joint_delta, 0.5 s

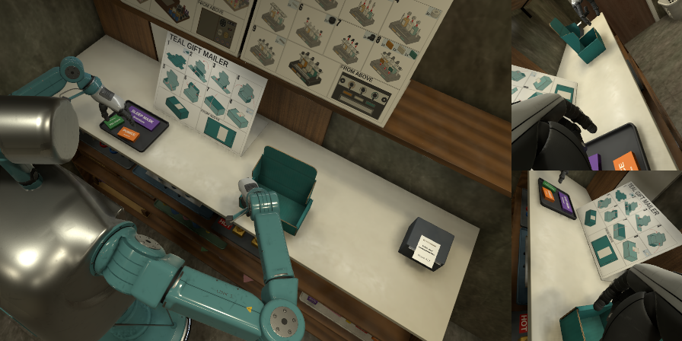R joints 37 76 -42 124 76 -48 -3, 418 -272 932, 3 2 -100, 71 71 4, 33, tips 15 14 125, 15 80 125, 6 43 74. L joints 31 50 -21 104 83 -78 -44, 450 266 908, 1 -1 -100, -34 94 -2, 54, tips 15 1 125, 15 -94 126, 6 -44 75. Torso joints 312. Base. Camera -30 -537 1945, 47 25 -85, 54 -84 5

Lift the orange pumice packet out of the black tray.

R500500500500501501499501t500499500i500501500m500500500 L557442439367511455325499t500500500i500500500m500500499
